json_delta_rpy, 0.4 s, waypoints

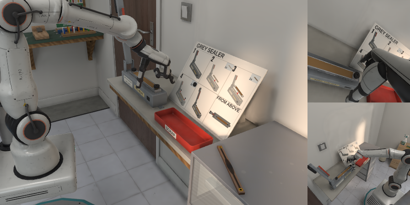R 578 213 109, 1 3 -100, 100 0 1, 98, tips 21 -15 175, 21 147 177, 9 62 106, -14 57 94, -30 56 84. Base. Camera 255 -848 592, 25 85 -47, 96 -28 0

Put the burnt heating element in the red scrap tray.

{"arm": {"position": {"x": 2.3, "y": -22.5, "z": 0.2}, "rotation": {"roll": 0.2, "pitch": 0.0, "yaw": -0.2}, "grip": 0.60, "thumb": {"thumb_x": 0.1, "thumb_y": 14.7, "thumb_z": 1.2}, "index": {"index_x": 0.0, "index_y": -9.8, "index_z": 1.3}, "middle": {"middle_x": 0.0, "middle_y": 0.0, "middle_z": 0.1}, "ring": {"ring_x": -0.1, "ring_y": 0.0, "ring_z": 0.1}, "little": {"little_x": 0.4, "little_y": 0.1, "little_z": 0.1}}}
